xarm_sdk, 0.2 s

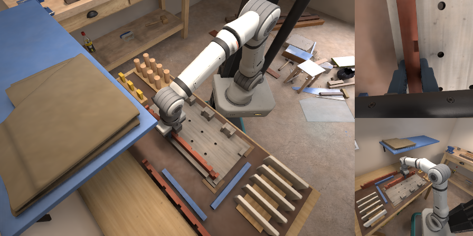R 393 -406 67, 0 -1 -100, -68 74 -1, 18. Base. Camera 671 -381 683, -49 0 -87, 2 100 -1
arm.set_servo_cartesian([392.5, -405.5, 67.1, -179.7, -0.4, -137.5])
arm.set_gripper_position(137)
base.move(0.0, 0.0, 0.0)

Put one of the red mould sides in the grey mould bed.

arm.set_servo_cartesian([392.5, -405.5, 67.0, -179.6, -0.3, -137.5])
arm.set_gripper_position(230)
base.move(-0.2, 0.0, 0.0)
